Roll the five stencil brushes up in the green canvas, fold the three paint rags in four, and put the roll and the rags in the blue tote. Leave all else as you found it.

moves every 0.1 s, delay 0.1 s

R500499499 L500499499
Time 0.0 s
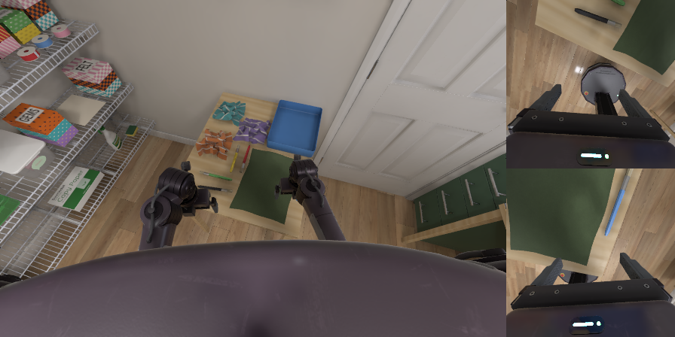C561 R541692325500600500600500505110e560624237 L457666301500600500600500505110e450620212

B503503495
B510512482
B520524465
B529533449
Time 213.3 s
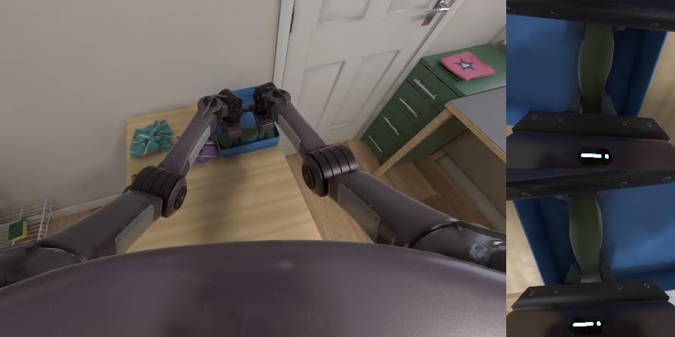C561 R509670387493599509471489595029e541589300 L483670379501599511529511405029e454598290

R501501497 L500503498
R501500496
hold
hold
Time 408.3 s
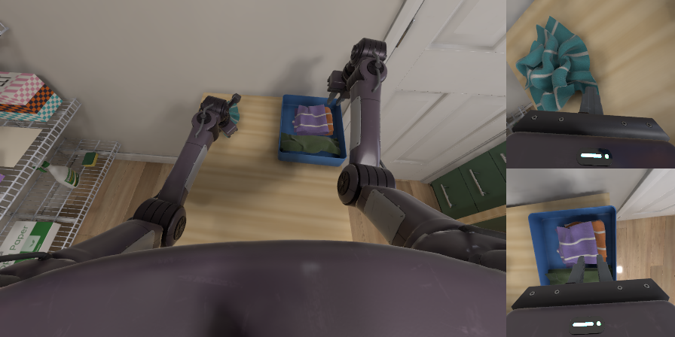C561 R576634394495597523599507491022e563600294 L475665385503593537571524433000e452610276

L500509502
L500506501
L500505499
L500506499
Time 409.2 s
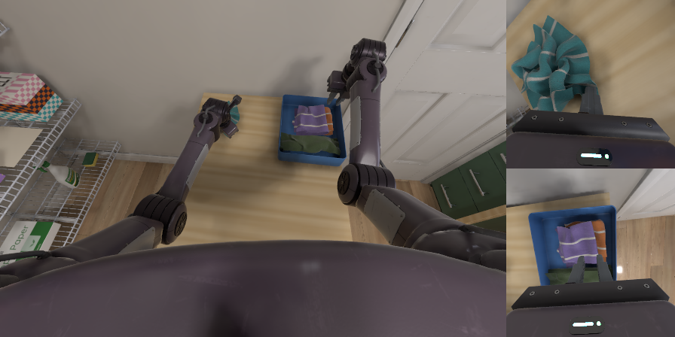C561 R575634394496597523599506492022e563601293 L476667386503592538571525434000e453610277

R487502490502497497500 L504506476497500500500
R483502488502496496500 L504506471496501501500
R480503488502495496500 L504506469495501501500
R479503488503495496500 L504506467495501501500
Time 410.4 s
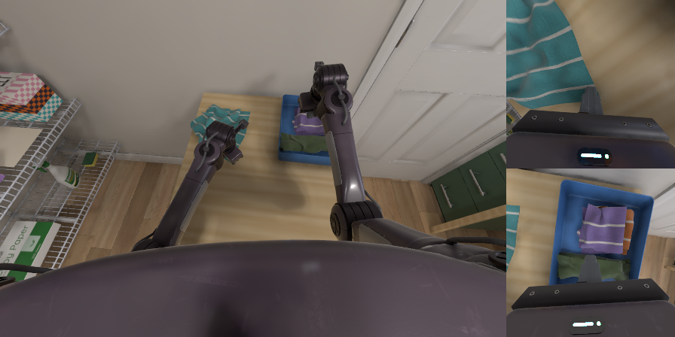C561 R551638381503595532598491515000e560614277 L481667353503597526567518428000e448622252

R475502491502491497500 L498505465495504501500
R476502492502490497500 L498505466495503501500
R478502493501490496500 L498505468496503502500
R481501494501492497500 L498504472497503502500
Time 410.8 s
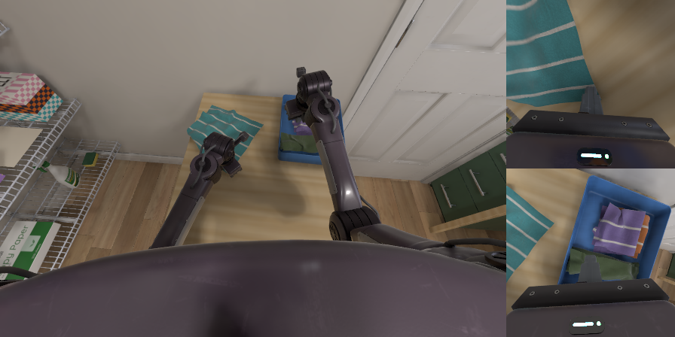C561 R541639378503593536594486529000e560616274 L481668340503598521563515424000e446623243

R484501495501493498500 L498504475497503501500
R488501495501495498500 L499504481
R492500497501497498500 L499504487498501500500
R496499499 L499504492
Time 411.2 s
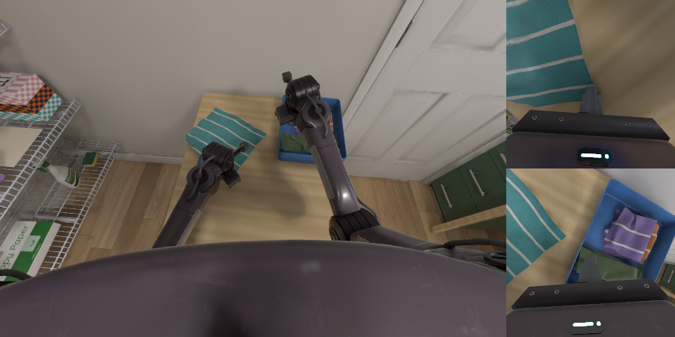C561 R534640376504593537591481538000e560616273 L481668331502598519560513421000e444624238

hold
R500499499
hold
hold
hold
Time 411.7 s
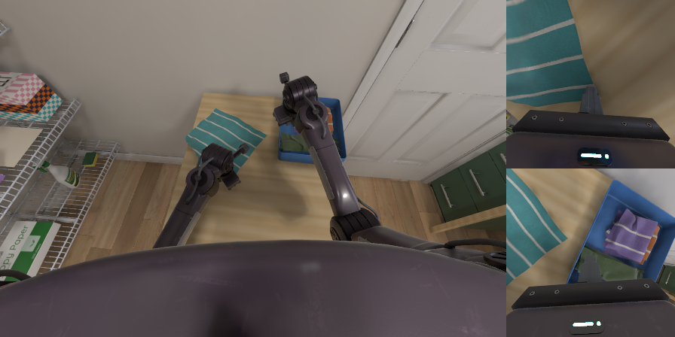C561 R534640376504593537590481538000e560616273 L481668331502598518560513421000e444624237

R499500499499498500500 L499504494
R498500499499495499500 L498504491
R497500498498492497500 L498504487499499501500
R496501497498489496500 L497504484
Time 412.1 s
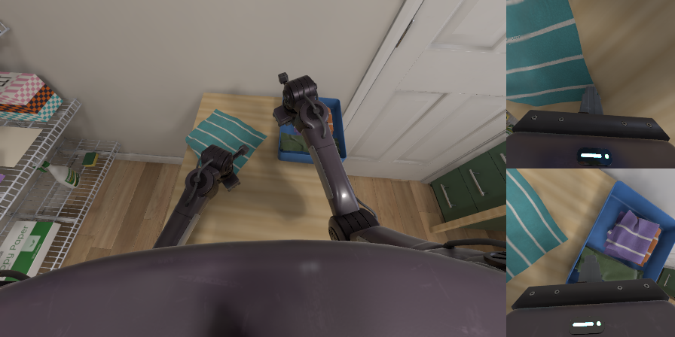C561 R533640375503593536587480545000e559616274 L480668328502598518561513422000e443624236

R494502497497487495500 L496504481499499500500
R494502497497485495500 L496504478499498499500
R494501497497484495500 L497504477
R494502497497485495500 L497504478499498500500
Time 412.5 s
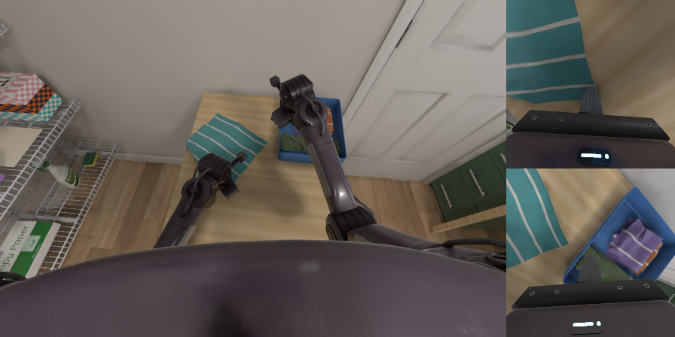C561 R531641374502595532573476564000e557615275 L479668321502598518562513423000e440623229

R495502498497487495500 L496503480
R496502498498488496500 L497503482
R497501498498491498500 L498503486500499500500
R498500498499494499500 L498503489
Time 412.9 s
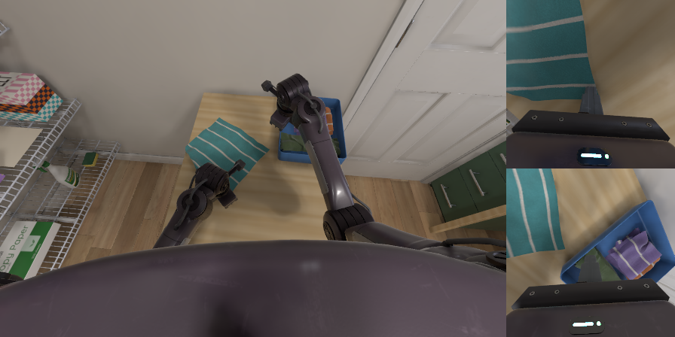C561 R529643374502596529559475577000e556615276 L479668314502598518564513424000e436622224

R498499499500497499500
hold
hold
hold
hold
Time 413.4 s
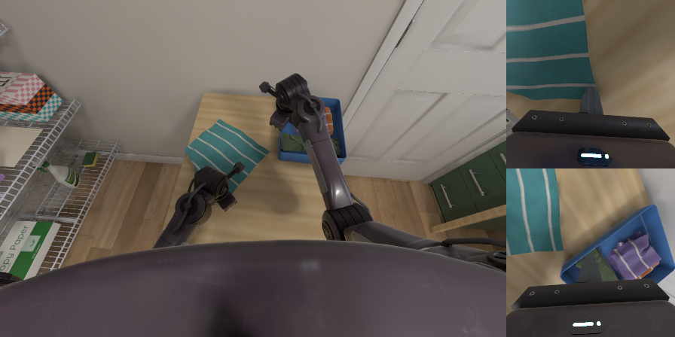C561 R528642374503596529557475578000e556614276 L478668313502598518564512424000e436622223

hold
hold
Le497500504
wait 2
L500503498499500501500e498501507
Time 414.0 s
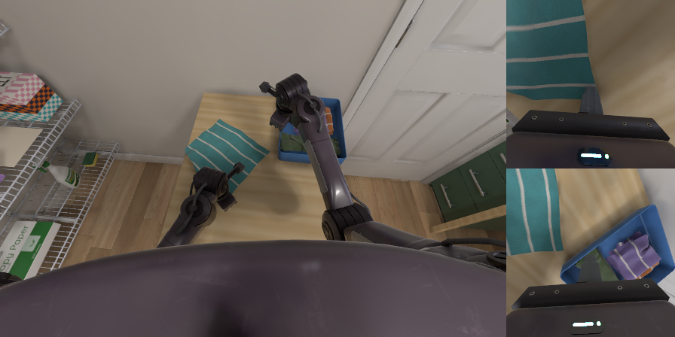C561 R528643374503596529557475578000e556614276 L478668313502598518564512424000e435622224

Le498501509
Le500501508
R500500499500499500540 L499503498500500500540
R499500499499498500540 L500503498500500500540
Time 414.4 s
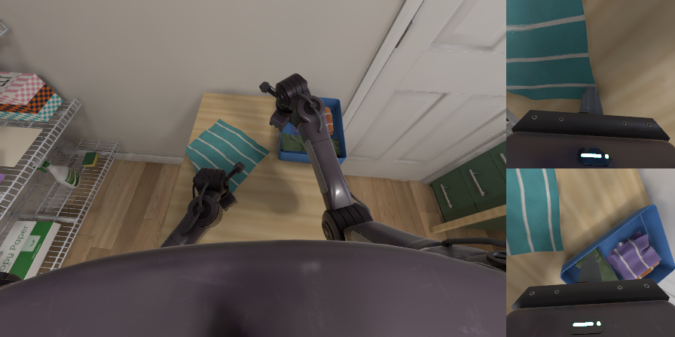C561 R529643374503596529557475578000e556615276 L478668313502598518564512424000e434622227

R498500498499496499540 L500502498500500500540
R497500498499493498540 L499502497499500500540
R496501498498491497540 L500502497499500500532
R494501498498489497529 L501501497499499500500
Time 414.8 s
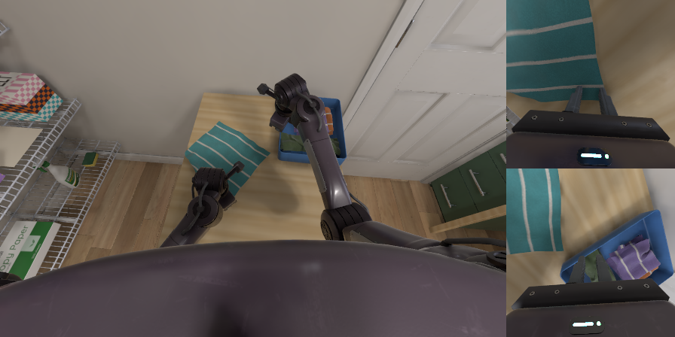C561 R527643373502596527548475584035e555614277 L478667313502598517564512424045e434622227

R493501497497486497500 L501501497
R493501497497484496500 L500500498
R492501497497484496500 L500498498499500501500
R492502497496483496500 L500497498499499501500e498500508
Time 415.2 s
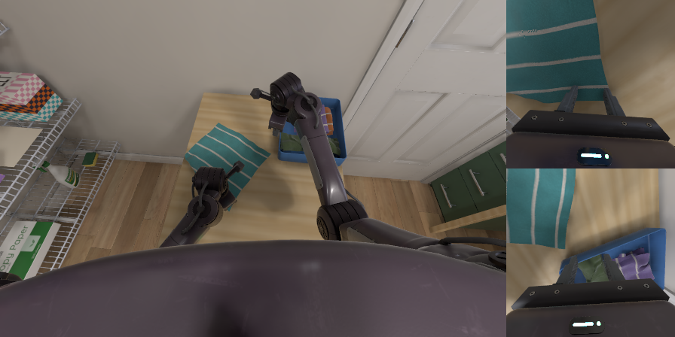C561 R524644372502597523526477594049e552613278 L478667313502599516565511425049e433622228

R492502497496482497500 L500496499499499500500e499500507
R492503497497482497500 L500495499e500501505
R492502497497483497500 L500495499499499500500
R492502496497483497500 L500496499
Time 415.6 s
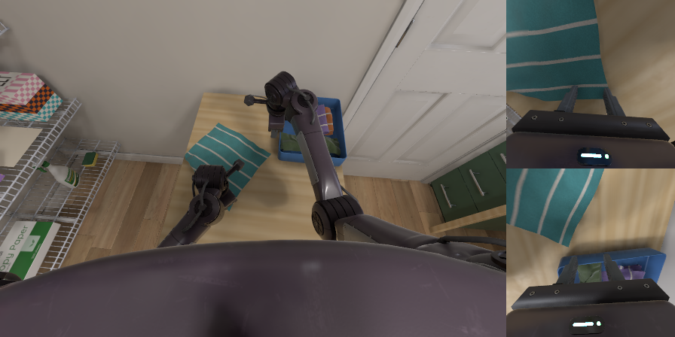C561 R520645371502598518499482598049e549611280 L478665313501599514566510426049e432622230

R493503497497484497500 L500497499499499500500
R495504497497485498500 L500497499
R494503497497485498500 L500496500499498500500
R493505496497484498500 L499496500498497500500
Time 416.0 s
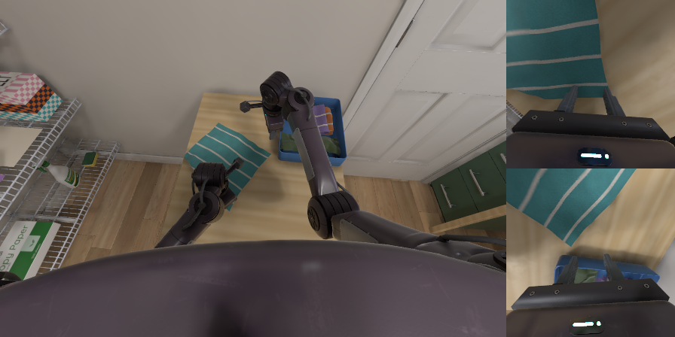C561 R517647370501599513471487595049e547609282 L478663313501599513568509427049e432622231

R493506496496483498500 L499496500498497500500
R494507496496483499500 L499496500498497500500
R493507496497482499500 L499496500497497500500
R493508495497482499500 L498497500496496500500
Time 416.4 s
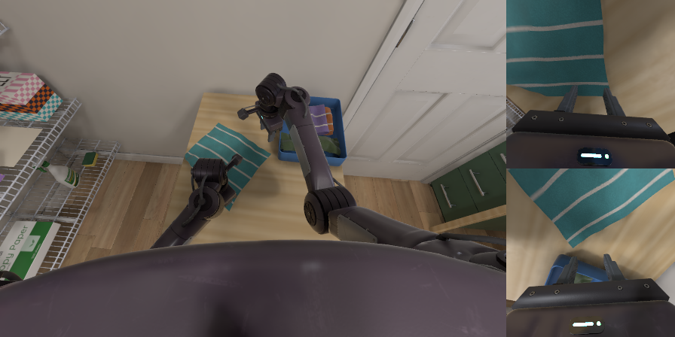C561 R514651369501600508447494584049e545608284 L477662313501600508571505430049e433622234

R493508495496482499500 L498497500497496500500
R494508496496483499500 L498496500497496500500
R494508496497484500500 L499496500497496500500
R495507496498485500500 L500498500
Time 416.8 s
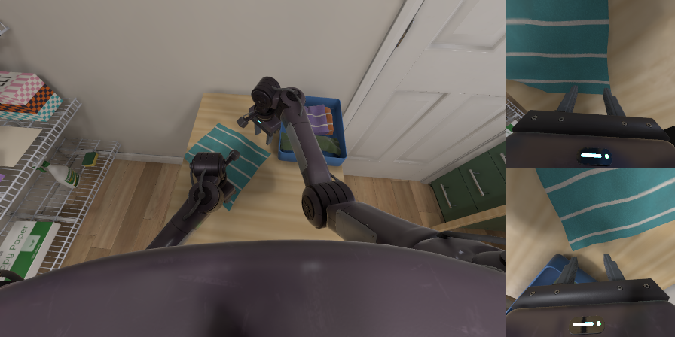C561 R511655367500600503427498568049e544605287 L477661313501600504575502434049e433622236

R495506496498487500500
R496505497498490500500 L500499499500500500500
R497504498498492500500
R498503498499494500500
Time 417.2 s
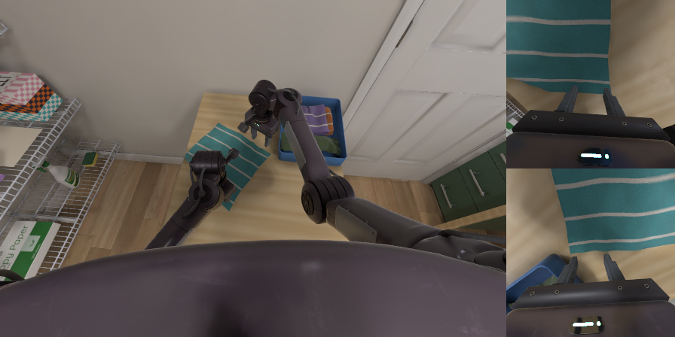C561 R509657367501600500417500556049e543603289 L477661313501600504575502434049e433622237

hold
R500499498500499501500
R501499499
R500499499500500500500
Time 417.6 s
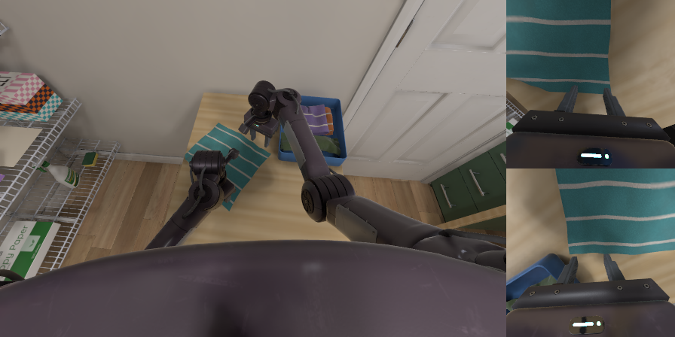C561 R509657366500600500416500555049e543603289 L477661313501600504575502434049e433622237

hold
hold
R501499499
L502500500
hold
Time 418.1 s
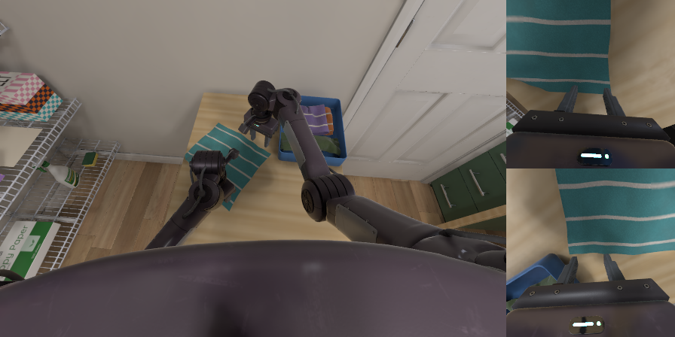C561 R509657366500600500416500555049e543603289 L477661313501600504575502434049e434622237

hold
L500499499
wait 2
Le499499505
hold
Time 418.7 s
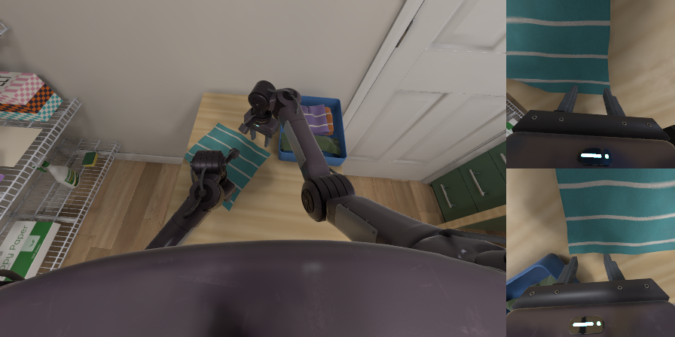C561 R509657366500600500416500555049e543603289 L477661314501600504575502434049e433622237

R501500499 Le497499509
R502501497 L501500498500499500500
R502502495 L501501497
R502504493500501500500 L503503494500498500500
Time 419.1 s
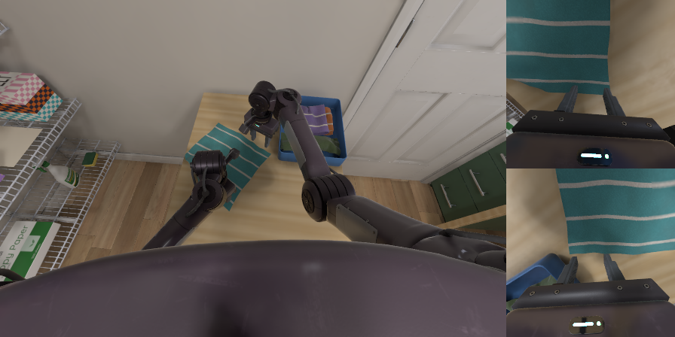C561 R510658366500600500416500555049e543604288 L477661313501600504576502435049e432622239

R503506491 L504506492500497500500
R504508490500501500500 L504507492500496500500
R504509490500501500500 L504507492500496500500
R503509492500501500500 L503507493
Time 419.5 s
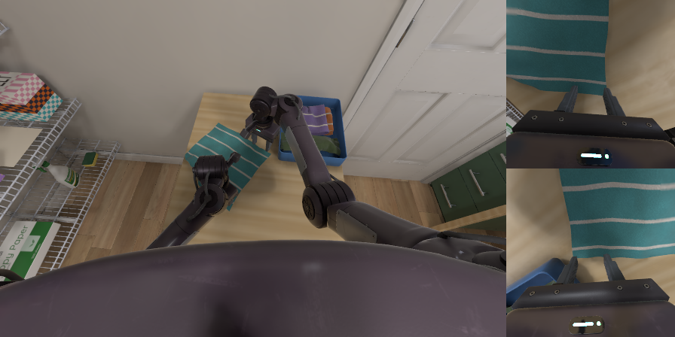C561 R511661363500600500417500556049e545607285 L478664311501600504579502439049e432622237

R502508494 L502507496500499500500
R502507496 L502506498
R502508498 L501506498
R502508498 L500506498
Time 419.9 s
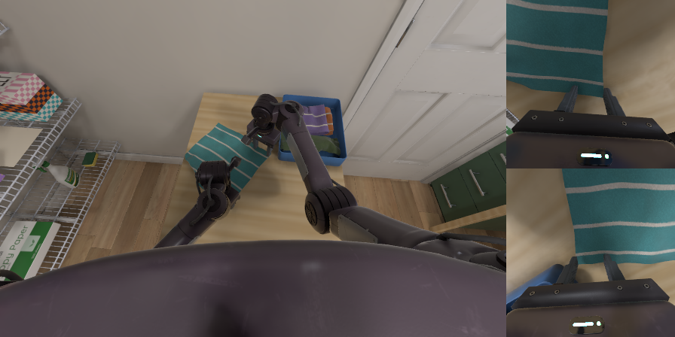C561 R512666361500600500418500557049e546608284 L479667309501600504580502440049e433622235

R502507499 L500506499
R501506499 L501505499
R500504499 L501506499
R500502499
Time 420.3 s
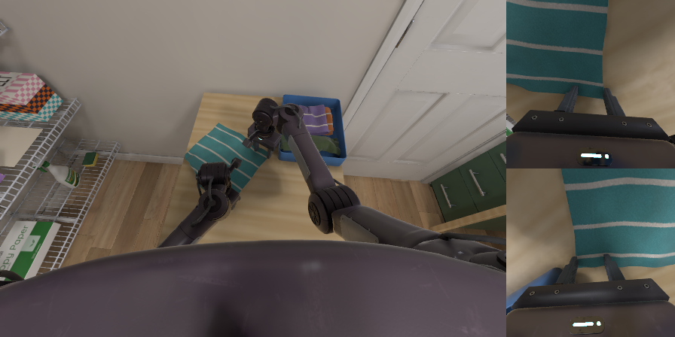C561 R512668361500600500418500557049e548608285 L479668310501600503580501440048e434623235

hold
hold
R500502499500500500497 L500506499501500501497
hold
hold
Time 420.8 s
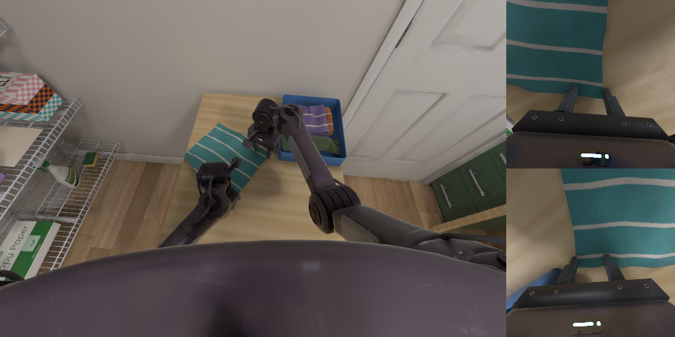C561 R512668361500600500418500557049e548608285 L480668310501600503580501440045e434623235

L500506500501500501497
hold
R501502499499500500497 L499506500501499501497
hold
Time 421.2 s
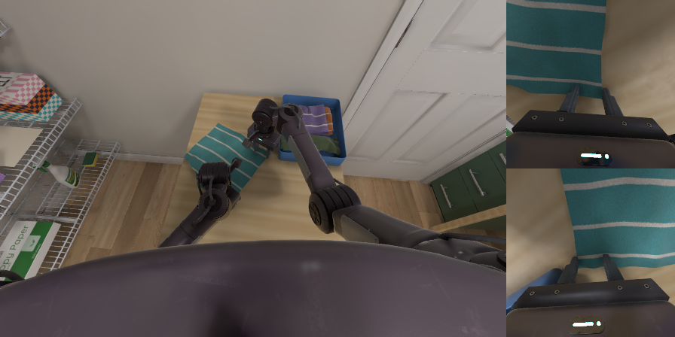C561 R512668361500600500418500557044e548608285 L480668310501600503580501440041e434623236

R501502499500500500497 L499506500501500501497
hold
R501502499500500500497 L498506500501500501497
hold
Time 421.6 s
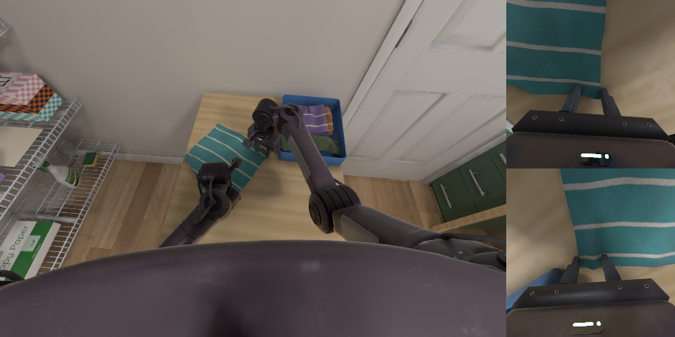C561 R512668361500600500418500557038e548608285 L480668310501600503580501440037e434623236

R500502499499500500497 L498506500501500501497
hold
R500502499500500500497 L498506500501500501497
hold
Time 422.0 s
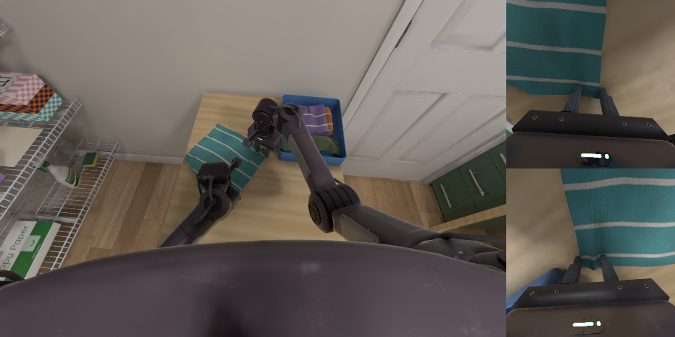C561 R512668361500600500418500557033e548608285 L480668310501600503580501440032e434623235

R501502498500500500497 L498506500501500501497
hold
R501502499500500499497 L498506500500500501497
hold
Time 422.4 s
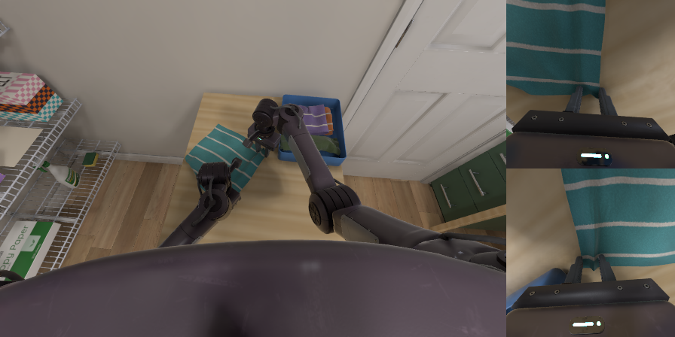C561 R512668361500600500418500557027e548608285 L480668310501600503580501440028e434623235

R500502499499500500497 L498506500501500501497
hold
R500502498500500500497 L498506500501500501497
hold
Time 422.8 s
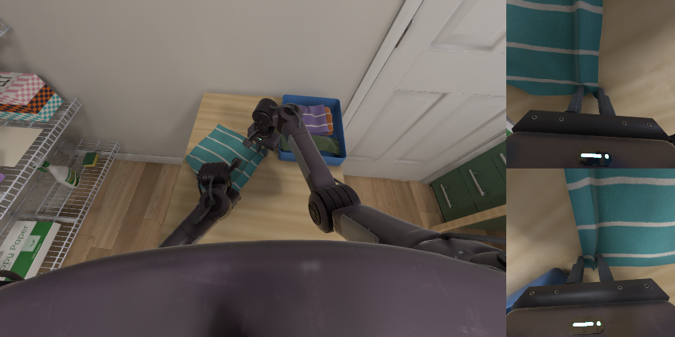C561 R512668361500600500418500557022e548608285 L480668310501600503580501440024e434623235

R501502499500500500497 L498506500500500501497
hold
R501502499499500500497 L498506499501500500497
hold
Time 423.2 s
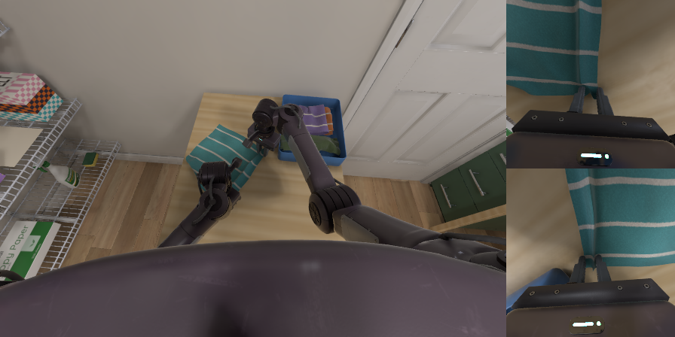C561 R512668361500600500418500557016e548608285 L480668310502600504580501440020e434623235

R500502498500500500497 L498506499500500501497
hold
R501502499500500499497 L499506499500500501497
hold
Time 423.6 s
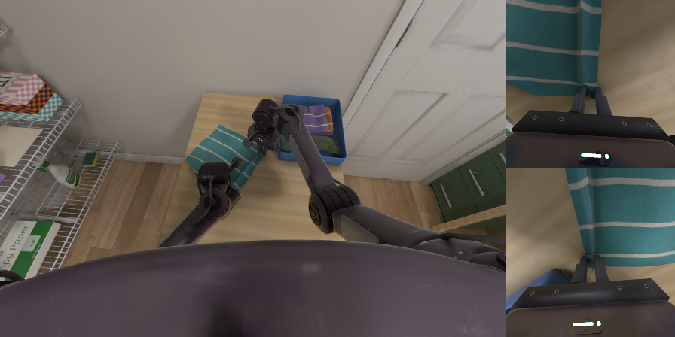C561 R512668361500600500418500557011e548608285 L480668310501600503580501440016e434623236

R501502498499500500497 L498506499501500501497
hold
R501502499500500500497 L499506499500500500497
hold
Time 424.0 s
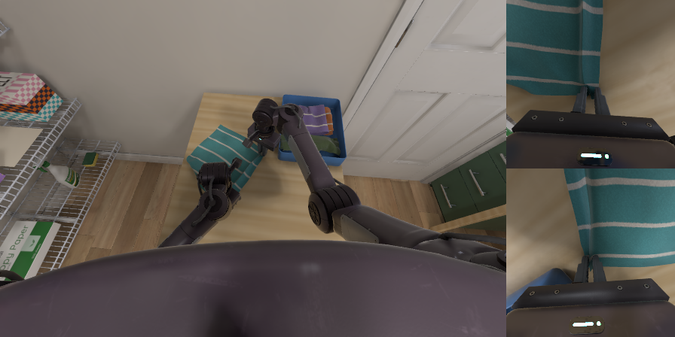C561 R512668361500600500418500557003e548608285 L480668310501600504580501440012e434623235

L499506499500500501497
hold
L499506499500500500497
hold
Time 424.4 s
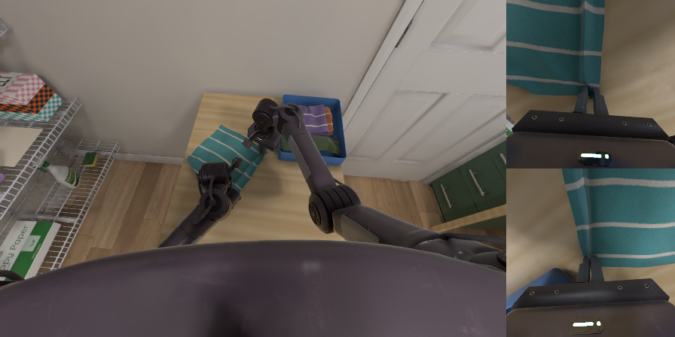C561 R512668361500600500418500557003e548608285 L480668310501600504580501440006e434623235

hold
L499506498500500501500
L499506498500500501497
hold
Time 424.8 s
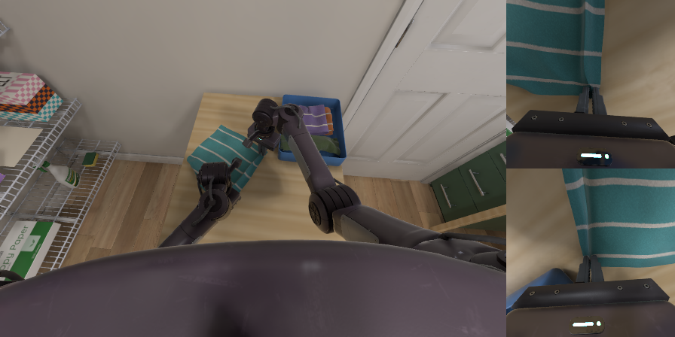C561 R512668361500600500418500557003e548608285 L480668310501600504580502440003e434623235

hold
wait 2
L498506499499500500507
hold
L498506499500500501500
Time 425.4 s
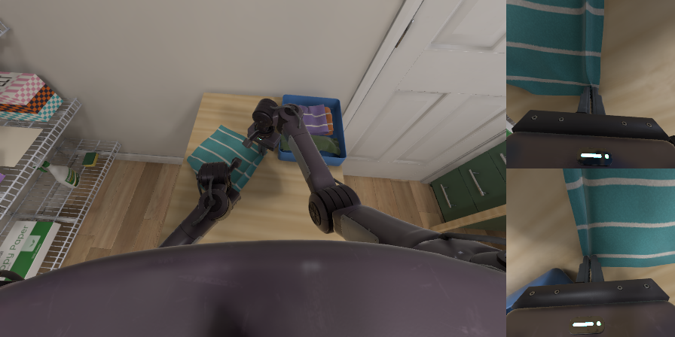C561 R512668361500600500418500557003e548608285 L480668310502600504580501440003e434623235

hold
hold
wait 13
R501500498 L499505499500500500490
R501498498500501499500 L499502499501501500500
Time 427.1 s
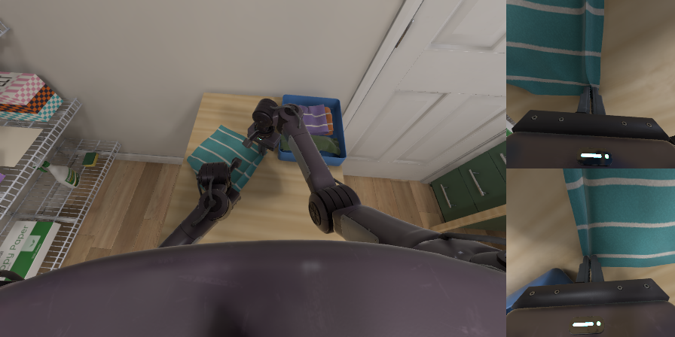C561 R512668361500600500418500557003e548608285 L480668310501600504580502440003e434623235

R500494498501501500500 L499498499502502501500
R499490498502501500500 L499494500503502500500
R499489497502501500500 L499491500503502500500
R500489497502501500500 L500490499503503500500
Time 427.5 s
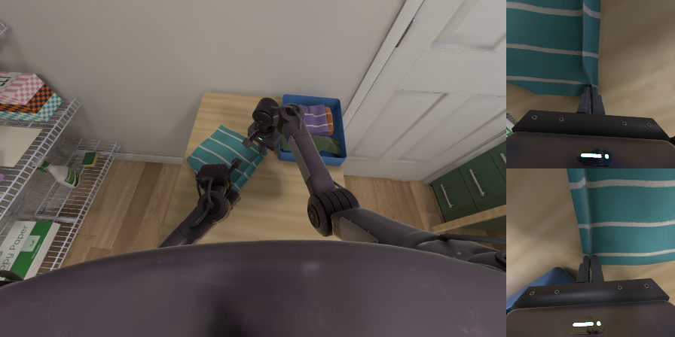C561 R512665360500600502418499558003e547609282 L479666310501600507579504438002e432622234

R501491498 L501492500
R500494499501501500500 L501494500502501500500
R500497499 L500497500
hold
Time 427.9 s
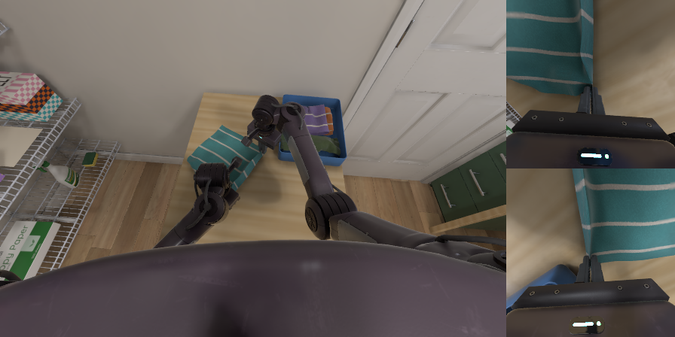C561 R512662360500600504419498559003e546610281 L479664310501599511577506436002e430622234

hold
hold
R500498499 L500498499
R500494499e501493502 L500493499e502494503
R500487499e501486502 L500487499e502487503
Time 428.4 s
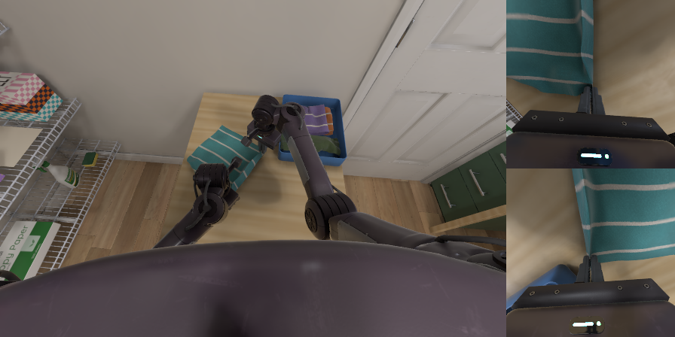C561 R512662360500600503419498559003e546610281 L479663310501599511577506436002e430622234

R501481499500500500500e501480502 L501482499e503482502
R501477499e499478502 L501477499e501480503
R500473499e498478501 L501473499e500479504
R500476499e499478501 L500476499e501480502
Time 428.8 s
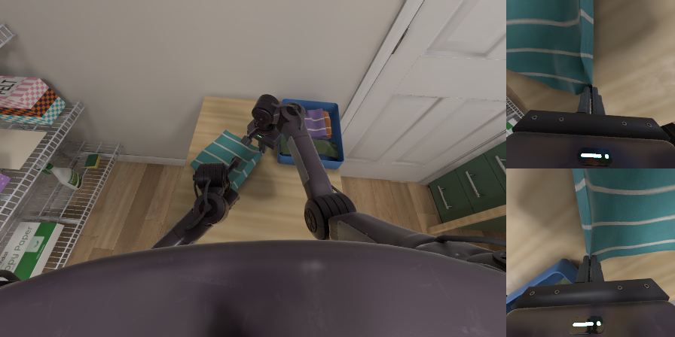C561 R512661360500600503419498559003e545610280 L480662310501599511577506436002e429621236

R500479498e501478502 L500480499e503480501
R501480499e502478503 L500481499e503480500
R501479499e501478503 L501479499e503480500
R501479499e501479502 L500479499e503480500
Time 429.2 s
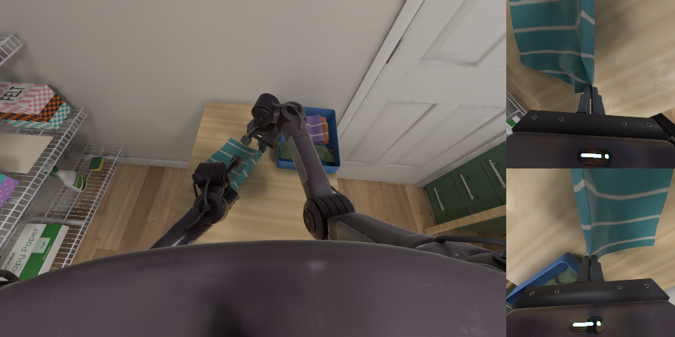C561 R512661360500600503419498559003e545609280 L479662310501599511577506436002e429620236

R500479499e501478502 L500480499e503480500
R500478499e501478502 L500479499e503480501
R501478499e501478502 L501478499e502480501
R501479499e501478503 L501479499e502480501
